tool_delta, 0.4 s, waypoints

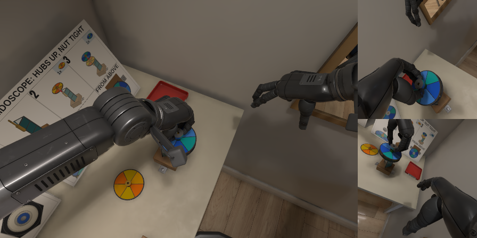R 235 446 265, 0 100 0, -83 0 56, 96, tips 15 -12 123, 23 106 124, 6 106 125, -10 41 66, -22 39 60. L -7 486 233, -1 100 0, -69 -1 -72, 17, tips 14 -30 124, 24 -63 125, 7 -62 125, -9 -40 58, -21 -40 52. Base. Camera 691, -1 87 49, 100 1 0

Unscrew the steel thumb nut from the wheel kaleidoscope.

R500500500t500500500m500500500r500500500l500500500 L503499500500500431485t504487496i499506498m500505498r499499499l500499499 B500500500
